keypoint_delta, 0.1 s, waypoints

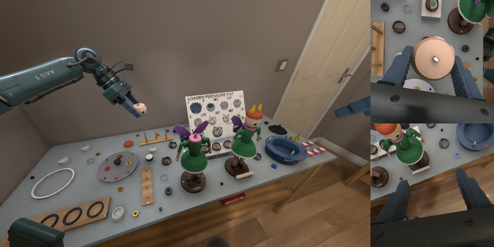R 381 124 243, -7 80 59, 99 0 13, 65. L -182 217 434, 54 84 8, 12 2 -99, 53. Base. Camera 1286, 0 54 84, 100 0 0

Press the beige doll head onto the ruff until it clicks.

R501500500498500499498500501 L542483486488500485512501467 B500500500
